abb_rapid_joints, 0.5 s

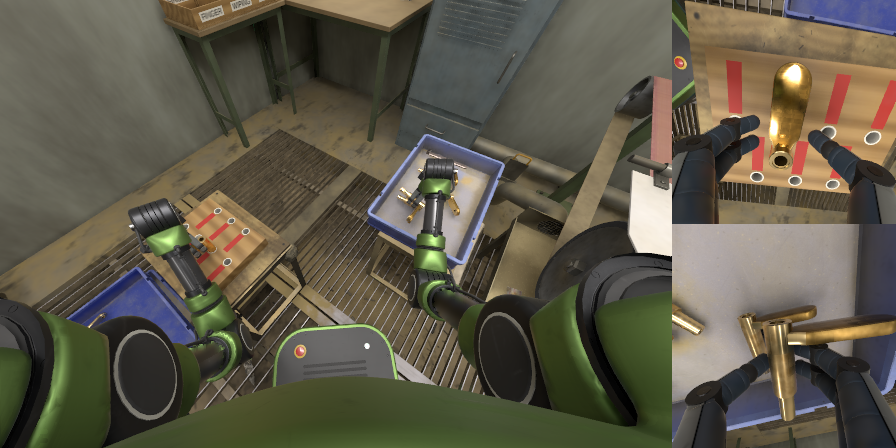R joints 14 21 94 -13 -79 -145, 627 -356 579, 7 16 -98, -68 73 7, 21, tips 0 -22 144, 12 16 147, -12 16 147. L joints 26 6 125 -15 -95 -160, 451 427 640, 1 -2 -100, 62 78 -1, 51, tips 0 34 145, 12 -34 146, -12 -33 146. Torso joints 292. Base. Head -4 58. Camera 102 -5 1283, 53 -4 -85, -7 -100 0
T_ROB_R: MoveAbsJ [13.9,20.6,93.9,-12.9,-79.5,-144.7], vmax, fine, tool0;
T_ROB_R: g_MoveTo 21.0;
T_ROB_R: Set_thumb [0.0,-21.7,144.0];
T_ROB_R: Set_index [11.5,16.2,146.9];
T_ROB_R: Set_middle [-11.5,16.5,146.6];
T_ROB_L: MoveAbsJ [25.9,6.2,125.4,-15.0,-94.7,-160.1], vmax, fine, tool0;
T_ROB_L: g_MoveTo 50.9;
T_ROB_L: Set_thumb [0.0,34.4,145.2];
T_ROB_L: Set_index [11.5,-33.7,146.3];
T_ROB_L: Set_middle [-11.5,-33.5,146.0];
Set_torso [292.3];
Set_base [0.0,0.0,0.0];
Set_head [-4.0,58.0];

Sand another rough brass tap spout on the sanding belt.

T_ROB_R: MoveAbsJ [22.7,17.0,103.5,-9.6,-85.5,-128.1], vmax, fine, tool0;
T_ROB_R: g_MoveTo 6.3;
T_ROB_R: Set_thumb [0.0,-7.8,139.7];
T_ROB_R: Set_index [11.5,1.1,140.8];
T_ROB_R: Set_middle [-11.5,4.0,141.8];
T_ROB_L: MoveAbsJ [25.9,9.1,127.6,-15.2,-99.6,-161.5], vmax, fine, tool0;
T_ROB_L: g_MoveTo 51.4;
T_ROB_L: Set_thumb [0.0,34.3,145.2];
T_ROB_L: Set_index [11.5,-33.1,146.3];
T_ROB_L: Set_middle [-11.5,-34.0,146.0];
Set_head [-4.1,58.0];
